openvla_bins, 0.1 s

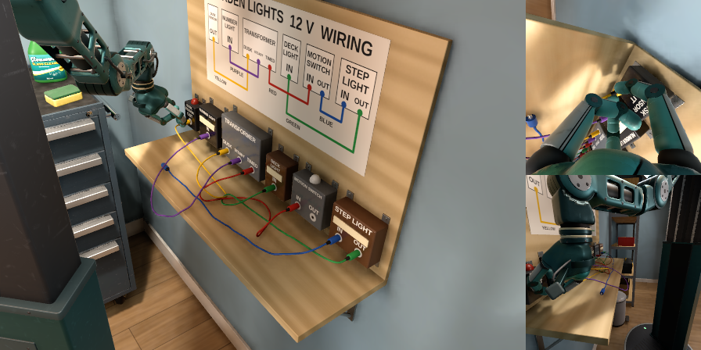R -253 -154 1341, 54 52 66, 72 -69 -6, 20, tips 0 28 103, 10 6 147, -14 8 149. Base. Camera 690, 3 -83 -56

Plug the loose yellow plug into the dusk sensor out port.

127 128 127 128 128 128 9 128 129 129 128 128 128 128 128 128 128 128 128
